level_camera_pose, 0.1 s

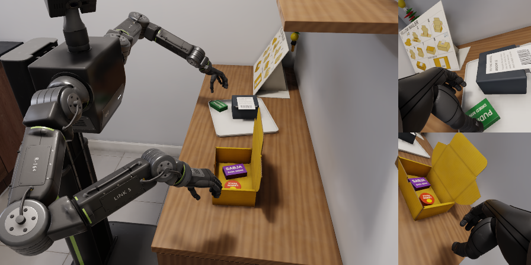R 4 638 637, 16 99 7, 91 -17 38, 30, tips 12 18 104, 17 60 105, 3 61 105, -10 61 102, -23 62 92. L 84 684 1383, 12 98 -16, -84 1 -54, 67, tips 13 0 105, 18 -79 105, 4 -79 105, -10 -79 102, -23 -77 91. Base. Camera 801, -1 56 83, 100 2 0
R501660409516599507591483538030t500500500i500500500m500500500r500500500l500500500 L521671596512598484416501446067t500500500i500500500m500500500r500500500l500500500 B500500500

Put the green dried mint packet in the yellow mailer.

Rr500499500 L521673598512598483420500440067l499497499
